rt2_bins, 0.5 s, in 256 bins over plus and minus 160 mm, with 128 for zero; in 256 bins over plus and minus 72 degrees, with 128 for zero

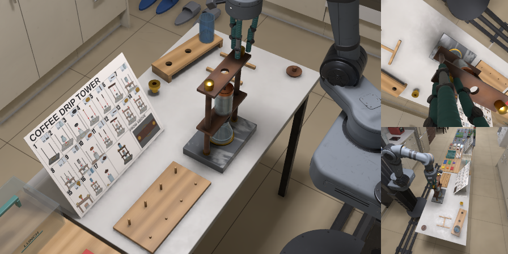R 491 -41 334, 0 0 -100, -97 25 0, 35. Base. Camera -72 1065 1369, 37 -56 -74, -83 -55 0

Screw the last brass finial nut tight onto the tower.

0 128 128 128 129 127 233 185 128 128 128
